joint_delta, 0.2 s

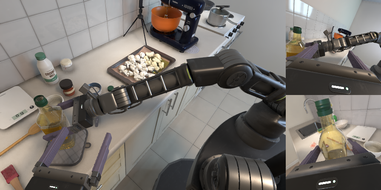R joints -53 74 -11 59 132 11 41, 579 464 160, 49 80 -34, 85 -52 0, 99. L joints -57 -65 -78 101 3 73 96, 399 417 263, 59 -80 -7, -80 -59 10, 110. Torso joints 595. Camera 170 466 653, 45 -50 -74, -69 -72 7

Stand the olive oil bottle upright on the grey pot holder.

R499500499500501500500499
